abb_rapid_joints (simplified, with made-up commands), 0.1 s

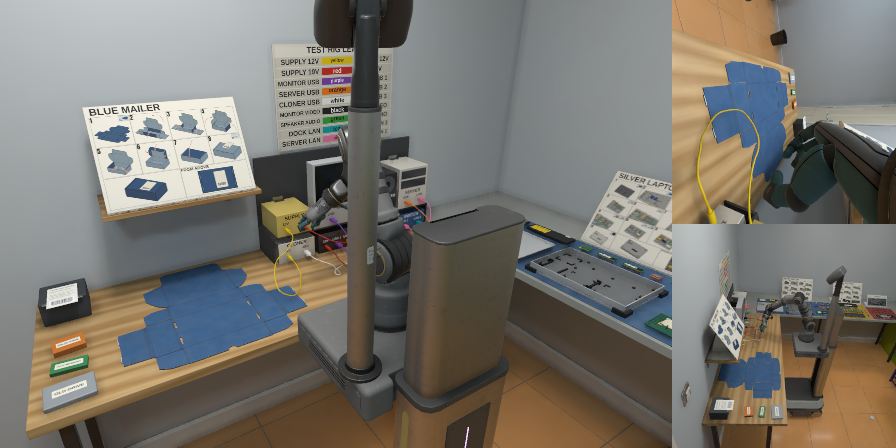R joints -12 21 -36 113 -110 -69 6, 486 -4 199, 57 10 -82, -18 98 0, 11, tips 15 23 91, 15 56 92, 5 36 62. Torso joints 580. Base. Camera -630 546 753, 79 -46 -40, -51 -86 -1
MoveAbsJ [-11.8,21.5,-35.6,112.7,-109.9,-68.7,6.5], v10, fine, tool0;
g_MoveTo 11.0;
Set_thumb [14.9,22.7,90.7];
Set_index [14.8,56.3,91.8];
Set_middle [5.0,36.3,62.0];
Set_torso [579.7];
Set_base [0.0,0.0,0.0];

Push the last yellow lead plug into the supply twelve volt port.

Stop;
